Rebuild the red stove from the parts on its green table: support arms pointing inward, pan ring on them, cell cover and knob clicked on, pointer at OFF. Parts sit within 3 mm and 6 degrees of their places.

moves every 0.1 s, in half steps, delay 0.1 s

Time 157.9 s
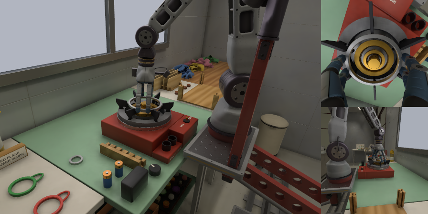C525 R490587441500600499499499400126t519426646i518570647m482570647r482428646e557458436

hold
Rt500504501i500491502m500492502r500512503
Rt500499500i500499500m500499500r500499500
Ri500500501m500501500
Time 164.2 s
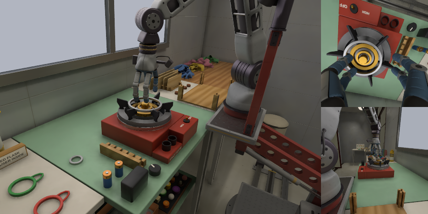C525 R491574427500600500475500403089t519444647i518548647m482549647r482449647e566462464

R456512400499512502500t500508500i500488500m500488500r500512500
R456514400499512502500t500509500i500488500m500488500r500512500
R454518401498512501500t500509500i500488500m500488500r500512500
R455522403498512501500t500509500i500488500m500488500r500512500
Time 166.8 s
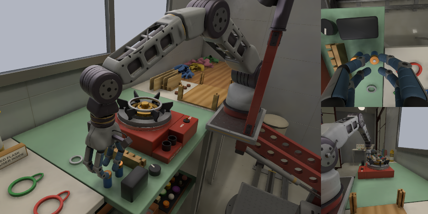C525 R470608364500600501449501414017t519484647i518516646m482516646r482484646e535507420

R498516501
R500504500
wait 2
R500500500t500505499i500497500m500497500r500503500
Rt500506499i500496500m500495500r500505500
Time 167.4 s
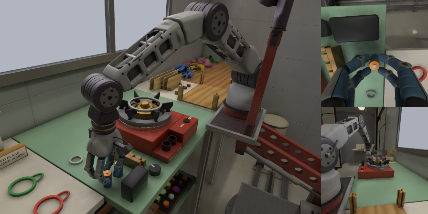C525 R470611364500600500449500414017t519484647i518516646m482516646r482484646e534508420

Rt500506500i500496500
Rt500504500i500495500m500495500r500505500
Rt500504500i500495500m500495500r500505500
Rt500505500i500495500m500495500r500505500
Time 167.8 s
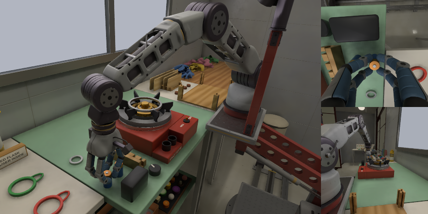C525 R470611364500600500449500414005t519490647i518511646m482511647r482489647e534508420

Rt500505500i500495500m500495500r500505500
Ri500495500m500495500r500505500
Rt500503499i500496499m500496499r500504499
Rt500507497i500490496m500490496r500510496
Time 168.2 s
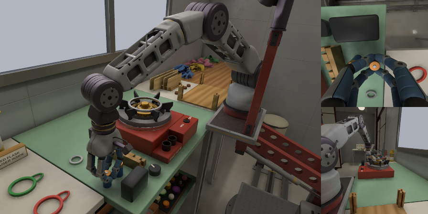C525 R470611364500600500449500414000t519494647i518508647m482507647r482493647e534508420

Rt500511495i500485493m500485493r500515493
Ri500485493m500485493r500515493
R500492500
R500478500
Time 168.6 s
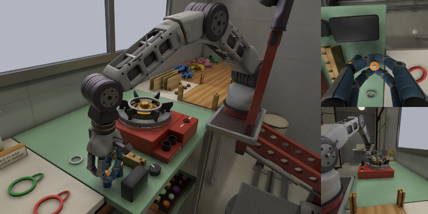C525 R470611364500600500449500414000t519495647i518507647m482506647r482494647e534508420

R500460500
R500446500
R509436508
R524434524
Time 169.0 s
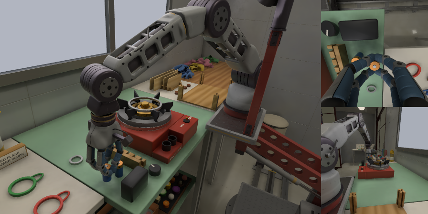C525 R470601364500600500449500414000t519496647i518507647m482506647r482494647e537502422

R544440543
R561456559
R573474570
R576484576
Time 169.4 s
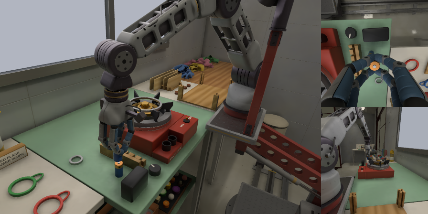C525 R479591373500600500449500414000t519496647i518507647m482506647r482494647e544489429

R567490566
R540496536
hold
hold
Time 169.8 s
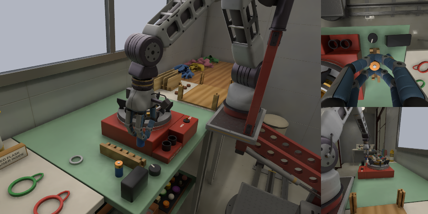C525 R492589386500600500449500414000t519496647i518507647m482506647r482494647e554476438

hold
hold
hold
hold
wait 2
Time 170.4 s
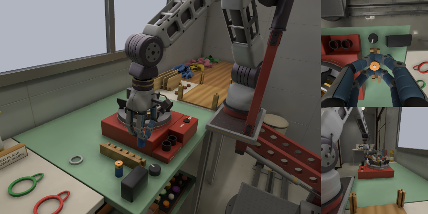C525 R492589386500600500449500414000t519496647i518507647m482506647r482494647e554477438

hold
Re499496496
hold
Re496490493
R498502501e495488491
R499500498e495484489
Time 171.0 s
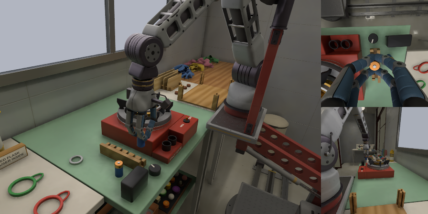C525 R492589386501600500449501414000t519496647i518507647m482506647r482494647e553476437

Re494484487
Re494482487
Re494480487
Re494480485
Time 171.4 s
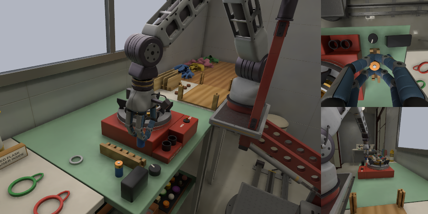C525 R492589385501600500449500414000t519496647i518507647m482506647r482494647e552471434

Re494480485
Re494482485
Re494482485
Re496482485
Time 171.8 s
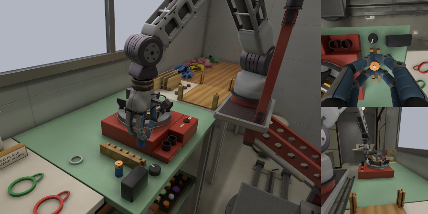C525 R492589385501600500449500414000t519496647i518507647m482506647r482494647e551468431

R498500501e496484485
Re496484485
Re496484485
Re497484484
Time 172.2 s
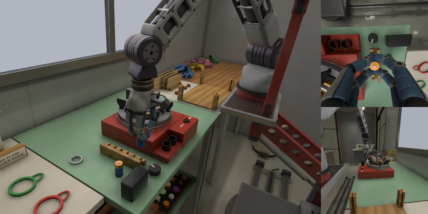C525 R492589386501600500449501414000t519496647i518507647m482506647r482494647e549464428

Re497486484
Re499488488
R500498500e500492492
Re501494496
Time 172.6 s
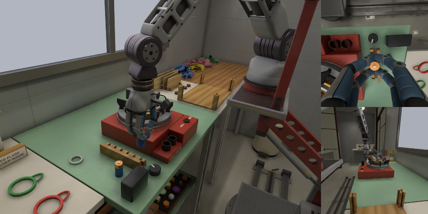C525 R492589385500600500449500414000t519496647i518507647m482506647r482494647e549461424

R502498499
hold
hold
hold
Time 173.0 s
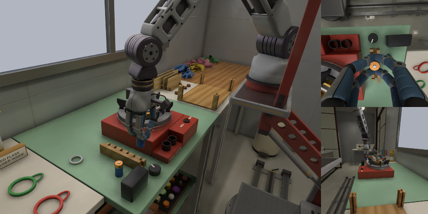C525 R492589386500600500449500414000t519496647i518507647m482506647r482494647e549461424

hold
R515498514
R532498530
R547496547
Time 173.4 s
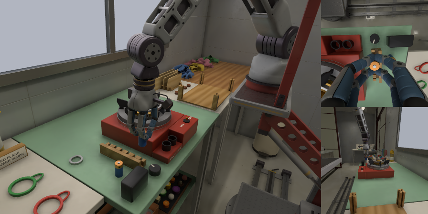C525 R495589389500600500449500414000t519496647i518507647m482506647r482494647e550458425

R558498556
R567500564
R568504568
R565510566
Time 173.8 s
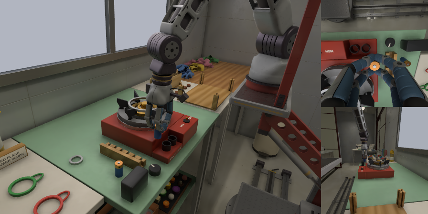C525 R507589400500600500449500414000t519496647i518507647m482506647r482494647e554451430

R559518558
R541526540
R523532522
R510522507
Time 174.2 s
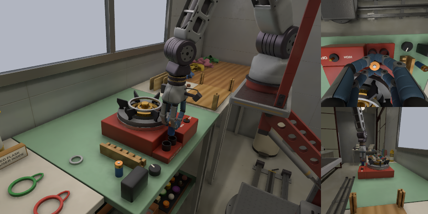C525 R518593411500600500449500414000t519496647i518507647m482506647r482494647e557447434

hold
hold
hold
R500500500
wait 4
R502502499501500502500
